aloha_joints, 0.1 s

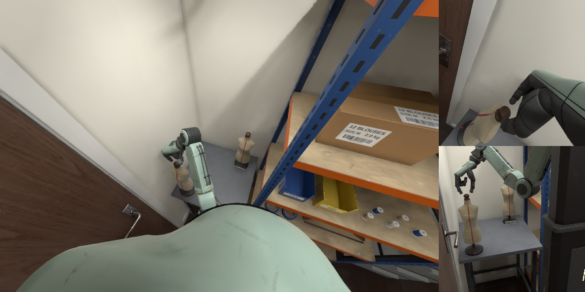R joints -39 17 113 29 -103 -39, 405 399 407, 0 0 -100, -1 100 0, 22, tips 19 28 149, 20 85 151, 8 52 90, -13 49 80. Torso joints 832. Base. Head 21 52. Camera 100 27 1085, 57 22 -79, 36 -93 0
[-0.674, 0.297, 1.965, 0.505, -1.797, -0.672, 0.19, 0.019, 0.028, 0.149, 0.020, 0.085, 0.151, 0.008, 0.052, 0.090, -0.013, 0.049, 0.080, 0.832, 0.000, 0.000, 0.000, 0.366, 0.916]

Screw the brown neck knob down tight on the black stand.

[-0.674, 0.297, 1.965, 0.505, -1.797, -0.672, 0.54, 0.019, 0.002, 0.151, 0.026, 0.111, 0.153, 0.006, 0.080, 0.139, -0.013, 0.049, 0.080, 0.832, 0.000, 0.000, 0.000, 0.366, 0.916]
